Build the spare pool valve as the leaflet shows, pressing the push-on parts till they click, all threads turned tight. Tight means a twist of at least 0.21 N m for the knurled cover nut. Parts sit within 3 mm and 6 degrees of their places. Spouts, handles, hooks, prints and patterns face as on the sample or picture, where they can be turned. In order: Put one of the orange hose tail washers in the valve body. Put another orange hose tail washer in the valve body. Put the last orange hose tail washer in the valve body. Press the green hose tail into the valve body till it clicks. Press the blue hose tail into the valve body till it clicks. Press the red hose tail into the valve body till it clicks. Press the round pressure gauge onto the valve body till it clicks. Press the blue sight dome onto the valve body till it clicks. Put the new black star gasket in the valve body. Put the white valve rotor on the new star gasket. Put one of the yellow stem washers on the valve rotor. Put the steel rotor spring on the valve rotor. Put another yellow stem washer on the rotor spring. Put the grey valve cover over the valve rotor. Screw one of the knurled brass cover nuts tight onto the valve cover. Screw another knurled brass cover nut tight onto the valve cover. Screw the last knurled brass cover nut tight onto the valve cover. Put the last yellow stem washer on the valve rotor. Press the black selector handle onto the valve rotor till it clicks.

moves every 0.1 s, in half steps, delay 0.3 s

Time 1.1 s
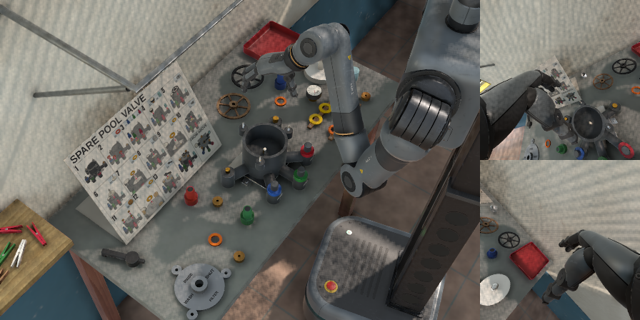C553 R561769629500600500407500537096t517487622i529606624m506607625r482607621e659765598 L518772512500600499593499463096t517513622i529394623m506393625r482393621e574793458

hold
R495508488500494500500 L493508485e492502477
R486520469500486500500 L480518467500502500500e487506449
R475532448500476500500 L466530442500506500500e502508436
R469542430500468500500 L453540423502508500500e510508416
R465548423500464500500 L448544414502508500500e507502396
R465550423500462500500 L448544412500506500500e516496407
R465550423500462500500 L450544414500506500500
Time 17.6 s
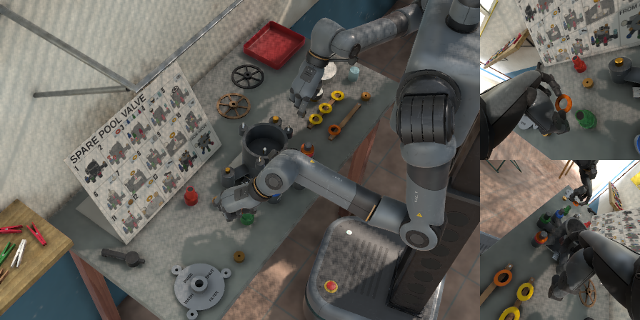C553 R547818541504599513435512425031t517513609i527579610m506543574r487540566e638778593 L498832456502600500600498504018t517477608i526432609m506455565r487458558e604791423

R510512587493570508500 L564500555500512494500e523488492
R510514587493572508500 L549508541500510496500e520492497
R509518577494564506500 L530510526500508498500
R506522561496550504500 L511504511
R503518538498532504500 L502502502
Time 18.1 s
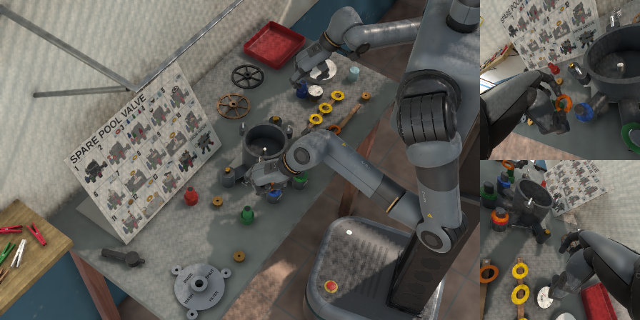C553 R550819566503600504401503488031t517513609i527579610m506543574r487540566e662779579 L519829474506600499599494490018t517477608i526432609m506455565r487458558e613787419

R501510516500516502500
hold
hold
hold
hold
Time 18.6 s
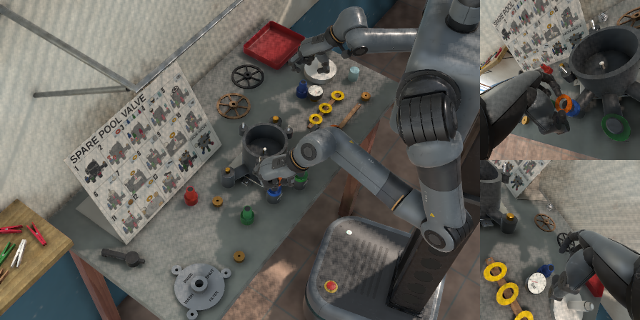C553 R551823578500600499402500522031t517513609i527579610m506543574r487540566e665782571 L522830476506600499599494487018t517477608i526432609m506455565r487458558e614787419

L500500502
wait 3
L498502500496500494500
L496506500493500487500
L498508500
L500510500
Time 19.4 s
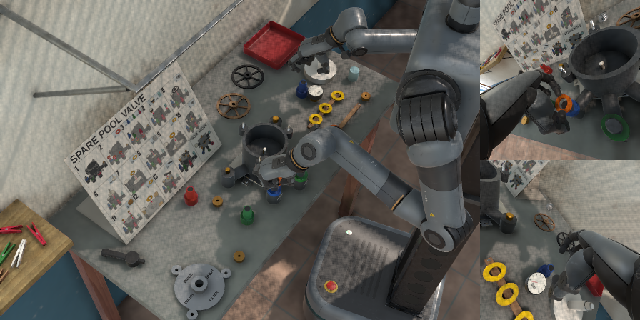C553 R552823578500600500402500521031t517513609i527579610m506543574r487540566e665782571 L522830476507600498599493488018t517477608i526432609m506455565r487458558e613788420

L502514500
L500516500
L500520500t500496498i500504499
L500526500
L500522500
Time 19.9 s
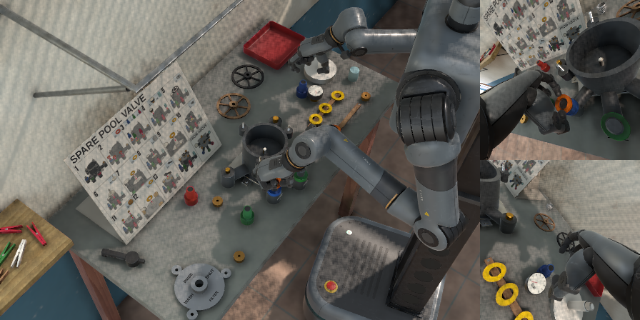C553 R551823578500600500402500521031t517513609i527579610m506543574r487540566e665782571 L522833476512599496598488488018t517477608i526432609m506455565r487458558e611789421

L500512500
hold
hold
hold
R509502481502504498500t500502500i500498500 L500502500t500498499i500502500
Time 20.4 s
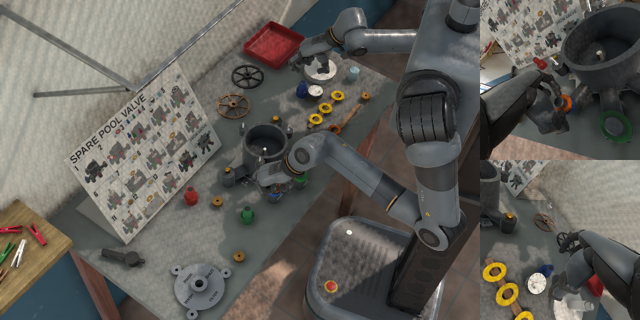C553 R551823578500600500402500521031t517513609i527579610m506543574r487540566e665782571 L522838476512599496598488488017t517477608i526432609m506455565r487458558e612789421

R521506457506510496500t500506499i500495499m500500499r500500499 Lt500499500i500501500
R535516434512518495500t500502500i500498500m500500501r500499500 Lt500501500i500499500
R542528421515522493500t500505499i500496499m500500498r500500498 Lt500502500i500498500
R542536415517524491500t500498499i500502499m500500501r500500501 Lt500503500i500497500
R542540415517522493500 L500498500t500503500i500497500
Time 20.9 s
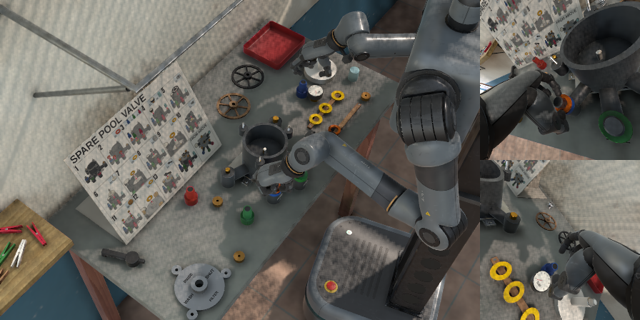C553 R555824572502600503404501527026t517517608i527576610m506544574r487540566e668783563 L522838476512599496599488488017t516477608i526432609m506455565r487458558e612789421

R542544417516522495500t500497500e517496433 L500482500t500503500i500495500
R541546423516520495500e510496443 L496460498t501502500m500501503r500501503
R532540438514516495500e503496456 L479444483m500500505r500501505
R521534455508510497500 L462442467m500501507r500501506
R510520477504506498500 L456468463r500501505
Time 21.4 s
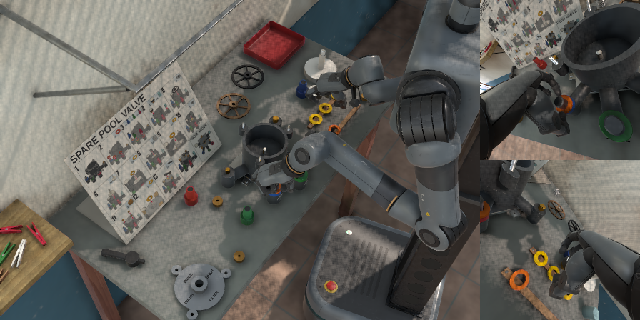C553 R566834551510598515411502545028t517516608i527577609m506543575r487540567e672783546 L522836476512599496599488488023t516481608i526428609m506455565r487458558e612789421

L460496467m500500504r500500504
L477504482
L492502495r500500501
R502500502
hold
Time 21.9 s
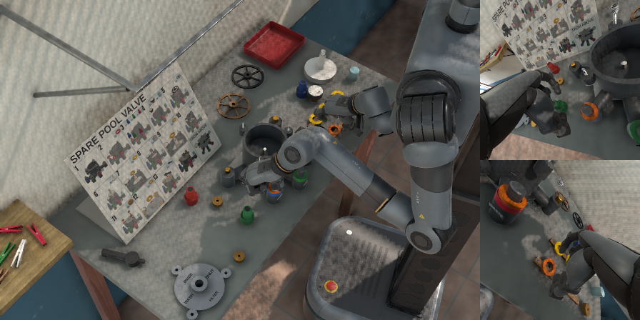C553 R571841541514597522416500554029t517515608i527577609m506543575r487540567e672783538 L513827469512599496598488488025t517482608i527425609m506456573r487460565e606790419

hold
hold
hold
R502502502
hold
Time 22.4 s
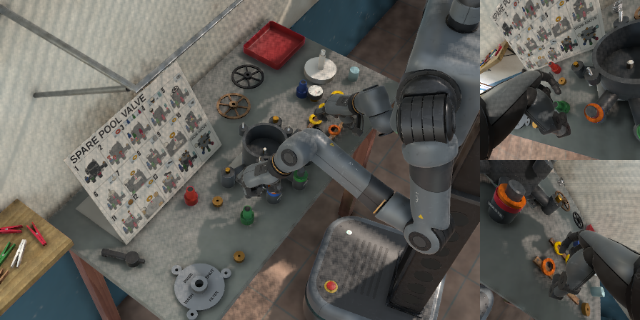C553 R571841541514597522415500553029t517515608i527577609m506543575r487540567e672783539 L512827468512599496599488488025t517482608i527425609m506456574r487460566e605790419

hold
hold
R500508500
R502518498
R502526498
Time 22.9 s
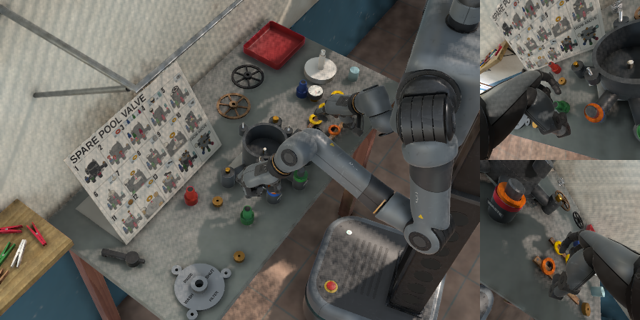C553 R571841542514597522415500553029t517515608i527577609m506543575r487540567e672783539 L512827468512599496599488488025t517482608i527425609m506456574r487460566e605790419

R502530500
R502526500
R500516500
R500506500
R500502500
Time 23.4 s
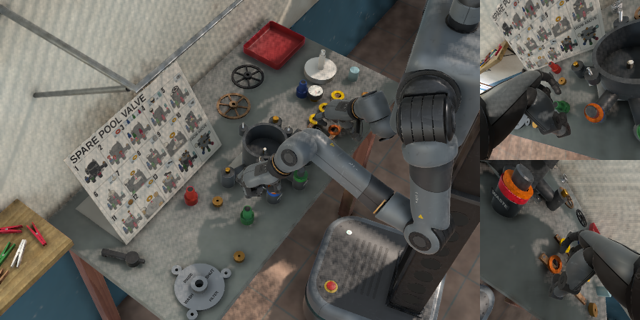C553 R572847541514597522415500553029t517515608i527577609m506543575r487540567e672783539 L512827468512599496599488488025t517482608i527425609m506456574r487460566e605790419

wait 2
Rt500503500i500497500
Rt500505500i500495500
hold
Rt500504500i500495500
Ri500495500
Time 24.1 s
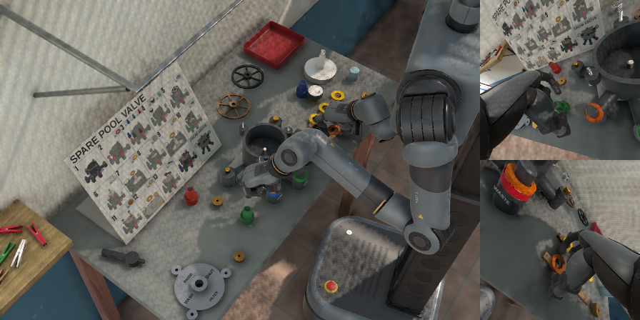C553 R572849541514597522415500553026t517517608i527576609m506543575r487540567e671783539 L512827468512599496599488488025t517482608i527425609m506456574r487460566e605790419

Rt500502500i500495500
Rt500502500i500495500
Rt500500499i500499499r500500499
Rt500502499i500498499m500500497r500500497
hold
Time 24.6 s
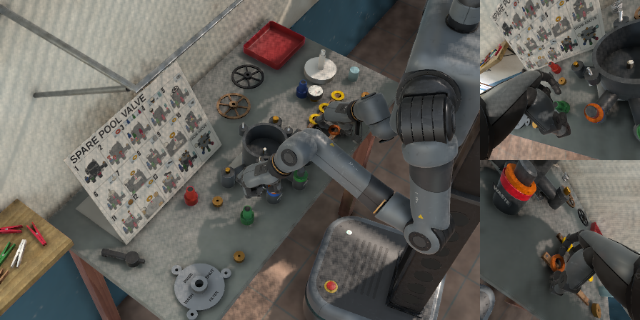C553 R572849541514597522415500553019t517521608i526569609m506543575r487540567e671783539 L512827468512599496599488488025t517482608i527425609m506456574r487460566e605790419

Rt501504499i500496499m500500497r500500497
Rm500500497r500500497
Rm500500497r500500497
Rm500500497r500500497
Rt500503499m500500497r500500497
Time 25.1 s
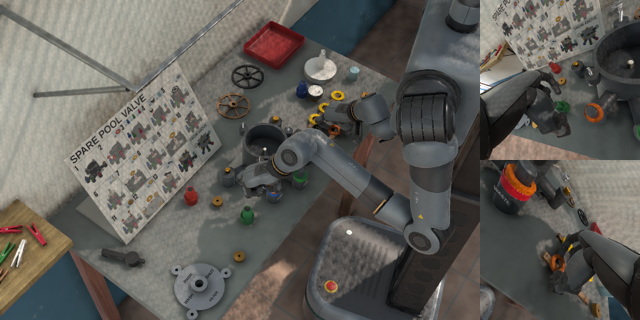C553 R572848541514597522415500553017t517522607i526568609m506544572r487540563e671783539 L512827468512599496599488488025t517482608i527425609m506456574r487460566e605790419

Li500500501
Rm500500497r500501499 Lt500502503i500497505m500500504
Lt500509511i501487513m500496522
Lt500521514i502476514m500473542
Rm500501499r500501499 Lt500525510i502475508m500448543
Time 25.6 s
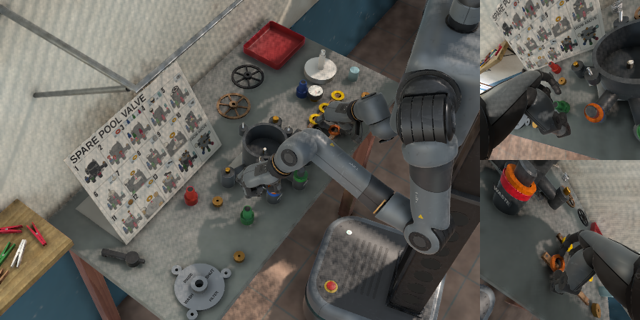C553 R572848541514597522415500553017t517523608i526569609m506544567r487540559e671783539 L512827468512599496599488488025t517482608i527425609m506456574r487460566e605790419

Lt500520503m500445525
Li501494499m500466505
Lt500504499m500484499
hold
L498498498t500498500i499507501m500504500
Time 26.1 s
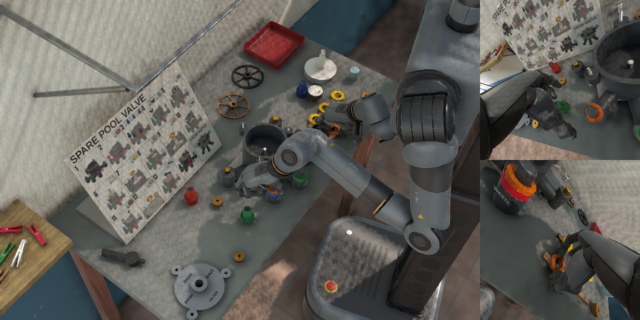C553 R572848541514597522415500553017t517523608i526569609m506544565r487542558e671783539 L512827468512599496599488488090t517509623i529395624m506409625r487460566e605790419

R500496500 L493490485500504500500t500492501i499511501m500512500
R500488500 L482482471502510502500t500489501i499514500m500512500
R500476500 L469480450504516506500t500486501i499512500m500512500
R498460496500498500500 L459480431505520510500t500486500i499513500m500512500
R489436481500490500500 L453486421507522511500t500486500i499512500m500512500
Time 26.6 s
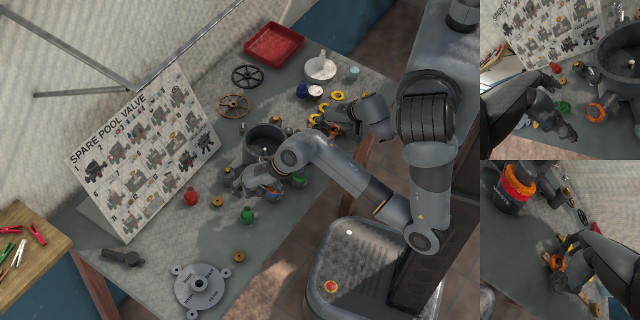C553 R572848541514597522415500553017t517523608i526568609m506545565r487542558e671783539 L511826467512599496598488487091t517509623i528401625m506400624r487460566e604790419

R478418466500482498500 L453492423505522510500t500493500i499505500m500506500
R466426448500474498500 L462500439503518510500t500495500i500504500m500505500
R456444433500466498500e455530513 L475508458503512508500t500496500m500504500
R455464429500462496500e440536530 L487508479502506504500t500501500i500500501m500500501
R455478429500462496500e432534533 Lt500496500i500502500m500502500
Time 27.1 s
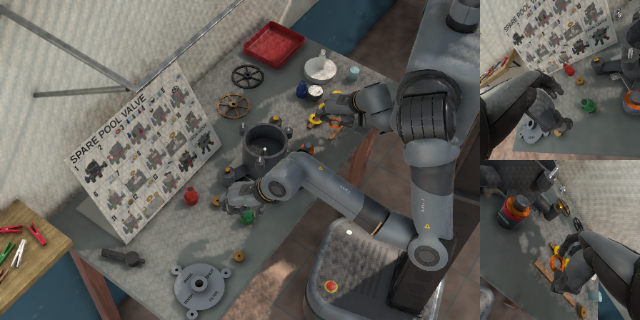C553 R568832536512597523411501545017t517523608i526568609m506545565r487542558e670784537 L499822447502600499594498467053t517489623i527420625m506418624r487460566e602783403

R455488429500464498500e426532533 Lt500498500i500501500m500501500
R455494429498464498500e417530536 Lt500497500i500502499m500503499
R455500427498462496500e422522523 Lt500499500i500499500m500501500
R455504427498462496500e432514499 Li500499500
R455510429496464498500
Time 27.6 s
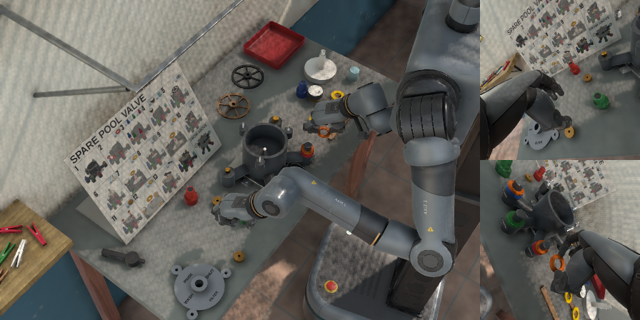C553 R556825517506596527401503512017t517523608i526568609m506545565r487542558e651793546 L496823444500600500593500463046t517485623i526422625m506422625r487460566e602782402

R457514431496464498500
R462518441498468498500
R471520454498476498500
R484512475 L500500500
R495504492498496500500
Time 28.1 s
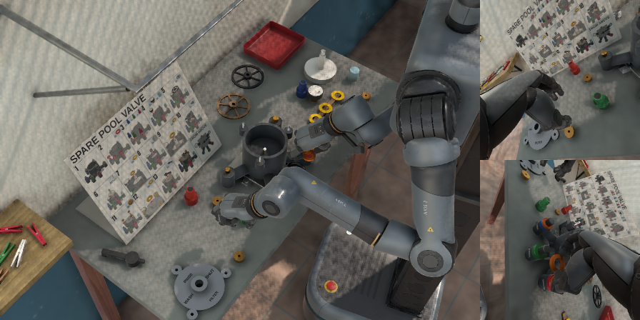C553 R543827497500596527403506477017t517523608i526568609m506545565r487542558e634796544 L497823444500600500593500463046t517484623i526422625m506422625r487460566e602782402

R500500500
hold
hold
hold
R500502502498500502500
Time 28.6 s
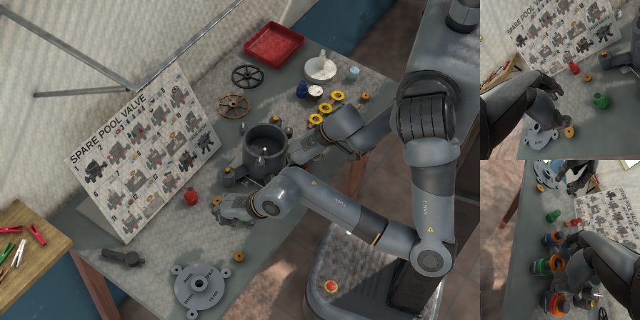C553 R540829492498596527405507469017t517523608i526568609m506545565r487542558e632796543 L497823444500600500593500463046t517484623i526422625m506422625r487460566e602782402

R500504506
R500510506
R500514502
R500516500
R500516500
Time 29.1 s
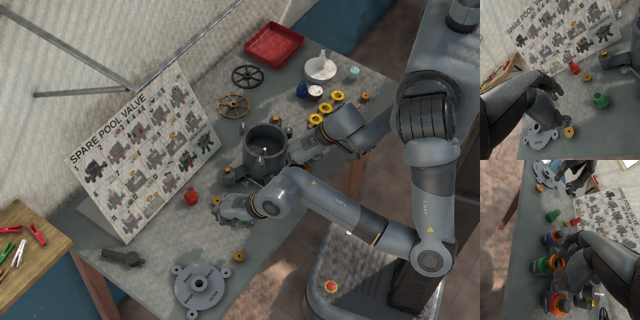C553 R540830493498597526405506469017t517523608i526568609m506545565r487542558e632796544 L497823444500600500593500463046t517484623i526422625m506422625r487460566e602782402

R500522500
R500524500
R502520500
R500512500
R500506500
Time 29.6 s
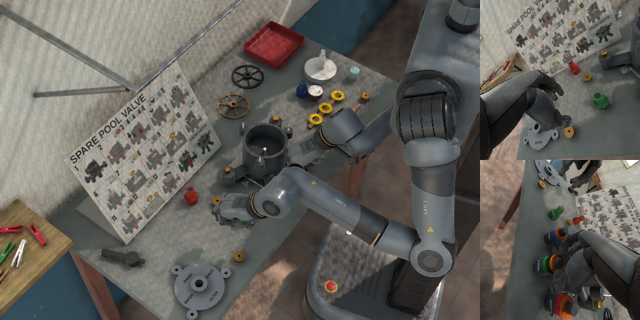C553 R540835493498597526405506469017t517523608i526568609m506545565r487542558e633796544 L496823444500600500593500463046t517484623i526422625m506422625r487460566e602782402

hold
hold
Rt501501499i500498499 L507500519500496500500
R500504500t500501500i500499500 L515502539500490500500
Rt500499500i500501500 L524516562500482500500
R502504502t500498500i500502500 L529532572500478498500
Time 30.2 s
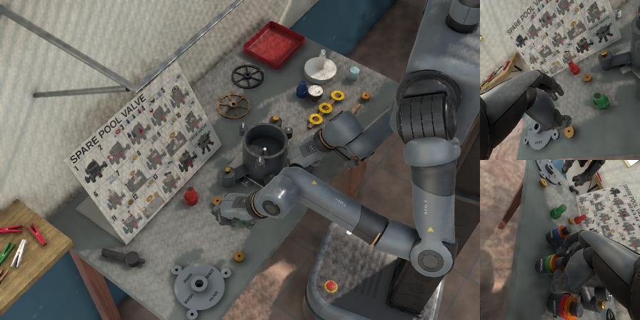C553 R540837493497597525405505469017t517523608i526568608m506545565r487542558e633796545 L497823444500600500593500463046t517484623i526422625m506422625r487460566e602783403

Rt500497500i500503501 L524538562500482500500
R500500502t500496500i500504501 L515534541500488500500
R500488500500500500500i500505501 L507522521
R500470502i500506501 L502508506
R499446510i500503500m500499504r500499504
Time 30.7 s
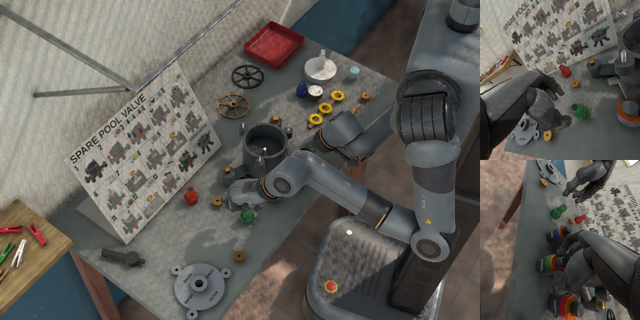C553 R540837493497597525405505469020t517520608i526569608m506545565r487542558e633796545 L503830460500600500598500478046t517484623i526422625m506422625r487460566e607788417

R498428522i500501500m500500506r500499505
R495424538m500500506r500499506e482500527
R495430550m500500506r500499505e462498560
R495452546e464496564
R496474536m500500503r500500502e481496541
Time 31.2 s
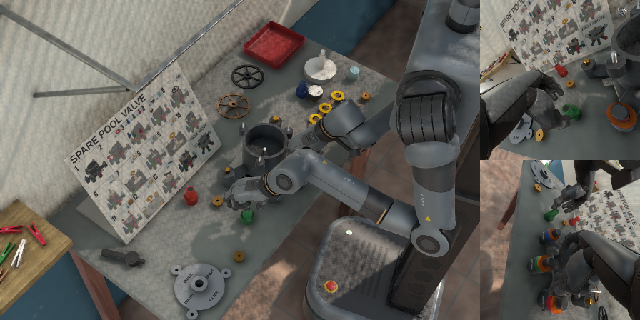C553 R540824496497597525405505469025t517518608i527575609m506544569r487541562e632796547 L504831461500600500598500479046t517484623i526422625m506422625r487460566e608789417

R499488520e495498518
hold
hold
hold
L500512500t500497500i500503500m500503500
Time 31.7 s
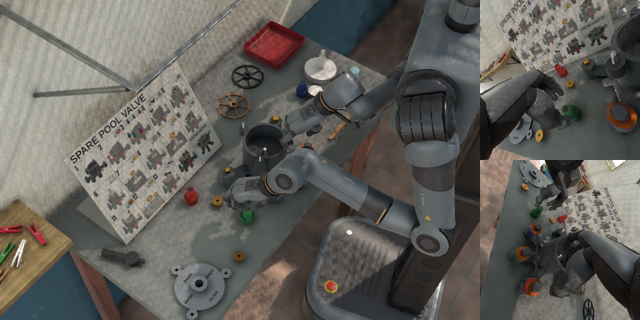C553 R539815506497597525405505469025t517518608i527575609m506544575r487540566e627795557 L503831461500600500598500479046t517484623i526422625m506422625r487460566e608789417

L500526498t500495500i500505500m500505500
L500536498m500505500
L500542500t500496500i500505500m500505500
L500534500t500496500i500505500m500505500
L500522500i500505500m500505500
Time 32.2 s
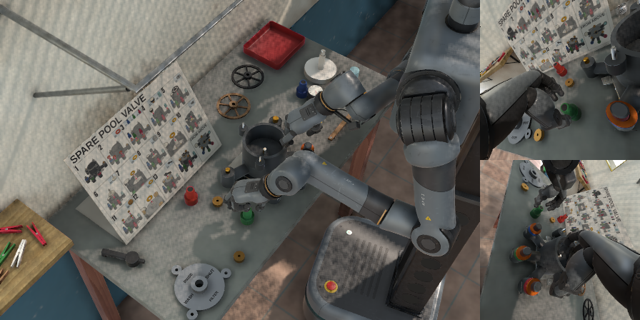C553 R539815506497597525405505469025t517518608i527575609m506544575r487540566e627795557 L503835461500600500598500479039t517481623i526425625m506426625r487460566e608789418

L500510500t500496500i500505500m500505500
L500504500t500496500i500505500m500505500
Lt500496500i500505500m500505500
Lt500496500i500505500m500503500
Lt500501500i500505500m500500499
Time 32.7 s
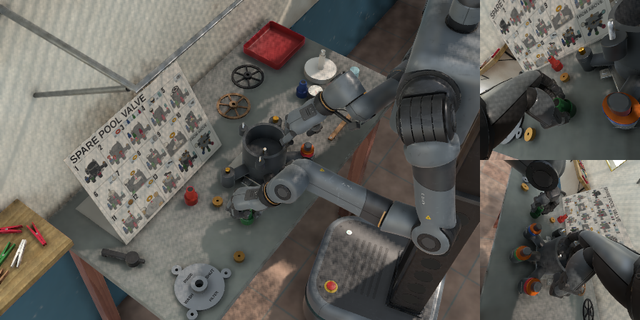C553 R539815506497597525405505469025t517518608i527575609m506544575r487540566e627795557 L503842461500600500598500479027t517476624i525432625m506433625r487460566e608789419

Li499505500m500500499
Lt500493498i500502499m500505498
Lt501481495i500505497m500509497r500500498
Ri500500501 Lt503472492i499510496m500512496r500500497
Rt500499503i500503505m500500504 Lt503472491i499511496m500514494r500500497
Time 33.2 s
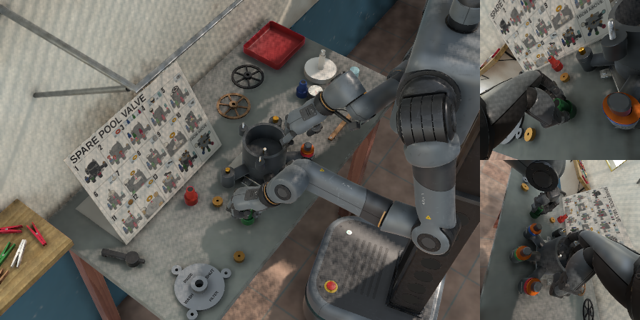C553 R539815506497597525405505469025t517518608i527575609m506544575r487540566e627795557 L503842461500600500598500479023t517476624i525439625m506436624r487460566e608789419

Rt500491511i501513513m500504522 Lt503474492i499512496m500513495r500500497
Rt500479514i502524514m500527542 Li499515495m500509496r500500497
Rt500475510i502525507m500552542 Lr500500497
Rt500480503i501515501m500555524 Lt504476491r500500497
Ri501506499m500534505
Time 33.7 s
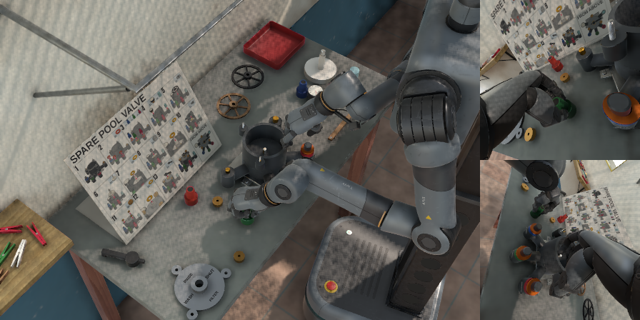C553 R539815506497597525405505469031t517515613i527581616m506544583r487540566e627795557 L503841461500600500598500479016t516471623i525437625m506440623r487460563e608789419

Rt500496499m500516500 Lr500499498
hold
hold
R497488518498500500500t500509502i499491502m500495500 L500500500r500499499
R495476542496500500500t500515502i499486502m500489500 L500494500
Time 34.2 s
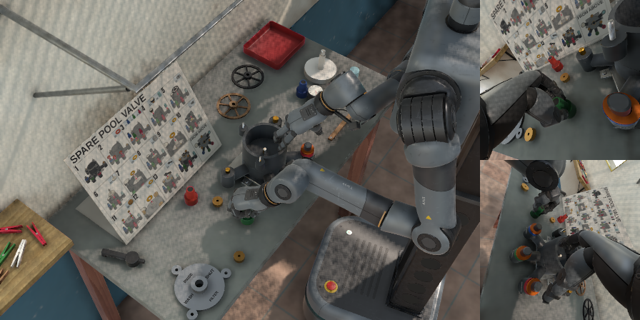C553 R539815506497597525405505469096t516488622i529606623m506604624r487540566e627795557 L503841461500600500598500479016t516471623i525437625m506440624r487459559e608789419

R493482570494500500500t500516501i499485501m500489500 L500482500
R492494592492502497500t500511500i499489500m500489500 L502464502
R491502602492502497500t500510500i499490500m500489500 L509438509500498500500
R491506602492500499500t500506500i499489500m500488500 L521420515500496500500
R491510602492500499500t500506500i500497500m500488500 L538422529500492500500
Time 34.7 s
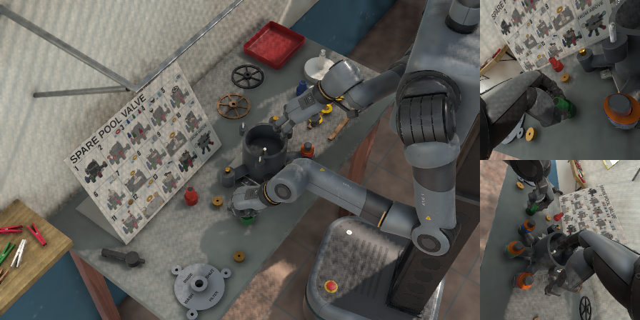C553 R538812514497597522405505469077t517501624i528592625m506597625r487540566e629794561 L503840461500600500598500479016t517471623i525437625m506440624r487458557e608789418

R491514600492500499500i500496500m500495500 L553434542500490500500e527496516
R491518600492502499500t500503500m500496500 L565450551500488500500e524490498
R491520600492502499500t500503500 L570468555500486500500e530490502
R491522598492500499500i500498499m500497499 L574484557500484498500e528490504
R491524600492500499500t501511499i500494499m500493499r500500498 L576494561500484498500e522490502
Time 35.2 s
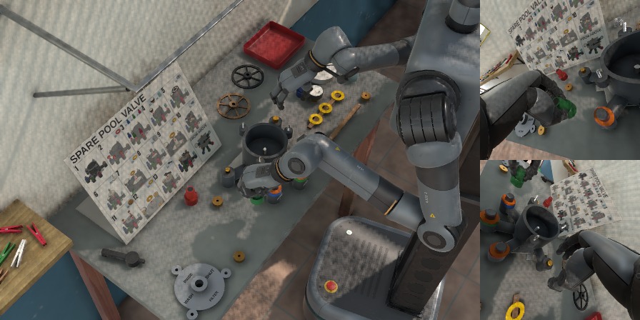C553 R535814544499599513405503469051t517513624i527580625m506580625r487540566e640789576 L513820468500600500599501486016t517471623i525437625m506440624r487458557e614787420

R491526600492500499500t500502500i500499500m500499500r500499500 L576506561500486500500e524492506
R491530596492502499500t500498500i500502500m500502500r500500501 L572514557500486500500e512496499
R490536594492502499500 L559518544502488498500e504498498
R490540588492500499500t500498500 L540520531502494498500
R493542568494500500500 L519514515500498498500
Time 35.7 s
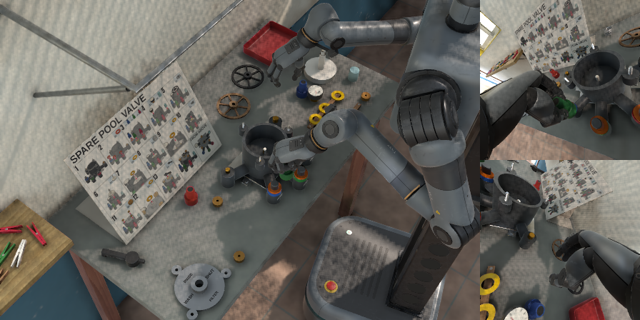C553 R533820568500600506405502469038t517520623i526575624m506575624r487540566e643783584 L532817483499600500600501499016t517471623i525437625m506440624r487458557e620785421

R497538544 L506504504
R499522520 L500500500
R500506504
R500500498
Lt505476492i499516494r500499499
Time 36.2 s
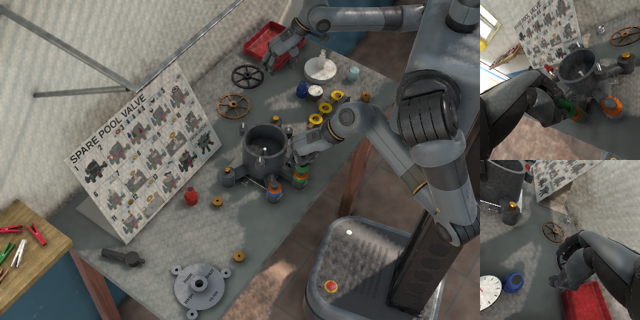C553 R531831589500600500405500469046t517516624i526578624m506578624r487540567e642780590 L541821490500600500600500505016t517471623i525437625m506440624r487458557e622785421

hold
hold
L502502500500500506500
L502504500497500510500
L502508498497500508500
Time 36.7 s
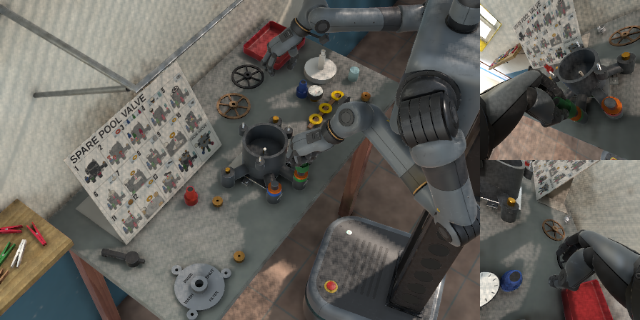C553 R531831589500600500405500469046t517516624i526578624m506578624r487540567e642780589 L541821490500600500600500505016t518471623i525437625m506440623r486457556e622785421

L502510500
L502514500
L500516500
L500516500
L500514500
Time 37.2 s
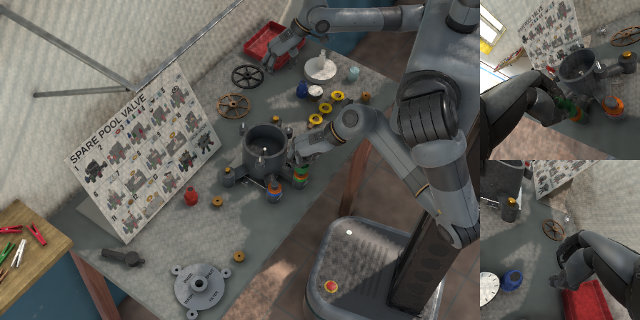C553 R531831589500600500405500469046t517516624i526578624m506578624r487540567e642780589 L541822490494600499600506505016t518471623i525437625m506440623r486457556e622784419

L500514498t503476492m500508497
hold
hold
hold
L500510500t505465484i498522491m500513494
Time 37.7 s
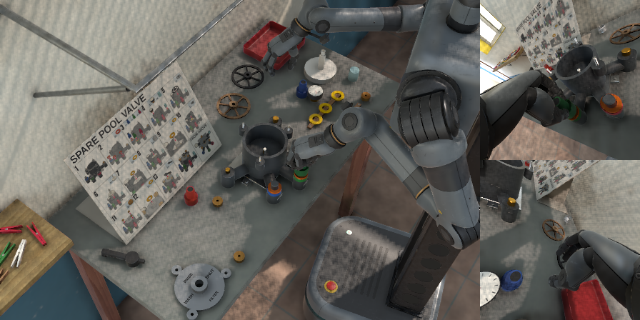C553 R531831589500600500405500469046t517516624i526578624m506578624r487540567e642780589 L541826490494600499600506505016t518471623i525437625m506440624r486457556e622784419

L500516500t506458478i498526488m500517491
L500522498t506456477i498528488m500519491
L500528498i498528487
L500532498t506456476i498526489m500521489
R496502500498500500500 L498530500
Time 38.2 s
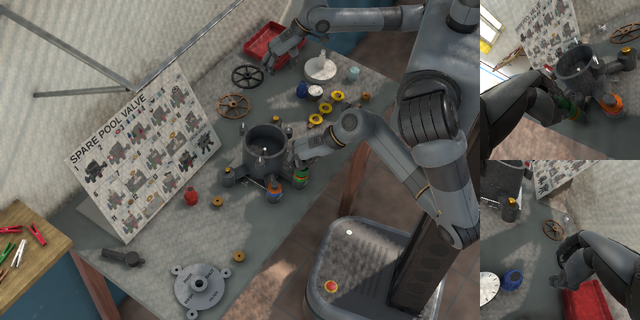C553 R531831589500600500405500469046t517516624i526578624m506578624r487540567e642780589 L541826490494600499600506505015t517470623i525437625m506440624r486457556e622784419

L500528500
R496502502
hold
hold
L500518498t506457477i498525489m500520489
